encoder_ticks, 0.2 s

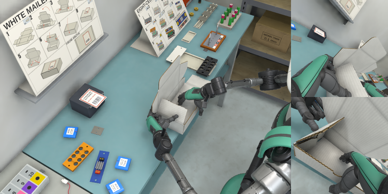R joints 43 23 -51 113 14 -95 54, 481 -34 868, -2 -1 -100, 100 0 -2, 91, tips 16 -4 124, 21 102 125, 4 103 125, -13 103 122, -28 102 104. L joints 45 58 -55 99 129 -18 15, 551 100 944, 0 -97 -25, -100 -1 6, 70, tips 18 11 123, 16 -104 124, 6 -43 74, -10 -40 66, -22 -39 59. Torso joints 246. Base. Camera 144 902 2062, 35 -56 -75, -85 -52 -1
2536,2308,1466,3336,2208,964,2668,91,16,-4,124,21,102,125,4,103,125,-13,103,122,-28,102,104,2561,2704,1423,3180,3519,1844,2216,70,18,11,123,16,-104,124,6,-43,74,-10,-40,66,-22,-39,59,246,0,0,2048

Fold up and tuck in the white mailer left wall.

2533,2305,1469,3318,2227,965,2660,90,17,-4,124,21,102,125,5,100,126,-13,103,121,-28,102,104,2613,2691,1346,3164,3521,1864,2245,66,16,8,123,16,-106,124,6,-44,74,-10,-41,66,-21,-39,59,246,0,0,2048
